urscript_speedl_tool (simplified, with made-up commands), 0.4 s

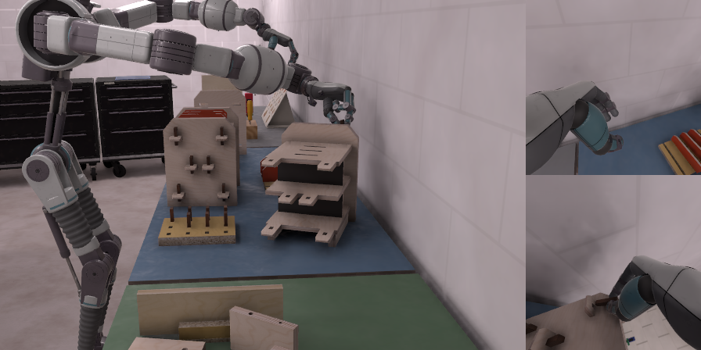R 232 273 1575, 7 67 -73, 84 -43 -31, 0, tips 22 46 153, 25 70 154, 9 56 79. L 84 149 2379, 3 88 -47, -100 1 -5, 42, tips 21 -27 153, 34 -89 154, 9 -89 154. Base. Camera 565, 0 26 96, 100 1 0

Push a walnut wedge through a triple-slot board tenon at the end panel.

right: speedl(in_tool([0.000, 0.000, 0.000, 0.00, 0.00, 0.00]), a=5)
right: rq_move(255)
right: set_thumb([0.000, 0.000, 0.000])
right: set_index([0.000, 0.000, 0.000])
right: set_middle([0.000, 0.000, 0.000])
left: speedl(in_tool([0.000, 0.000, 0.000, 0.00, 0.00, 0.00]), a=5)
left: rq_move(165)
left: set_thumb([0.000, 0.000, 0.000])
left: set_index([0.000, 0.000, 0.000])
left: set_middle([0.000, 0.000, 0.000])
set_base([0.000, 0.000, 0.000])
